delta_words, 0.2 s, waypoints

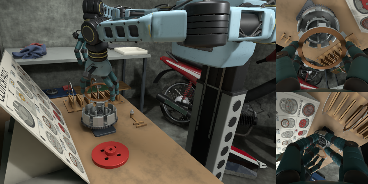R -195 188 757, -7 92 -38, 48 36 80, 12, tips 19 -14 131, 19 14 131, -19 14 131, -19 -14 131. L -123 261 648, -2 96 27, -96 -10 26, 99, tips 18 58 133, 19 -57 132, -19 -57 133, -19 57 132. Base. Camera 391, 2 37 93, 100 -6 0

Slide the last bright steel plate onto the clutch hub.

R left 34 down 22 away 10 tipaway 10 cw 15 tipright 5 open 1t500500500i500501500m500500500r500499500 L left 1 down 23 near 10 tipnear 13 tipright 1 close 15t499488502i501520503m501518503r501481503 B500500500
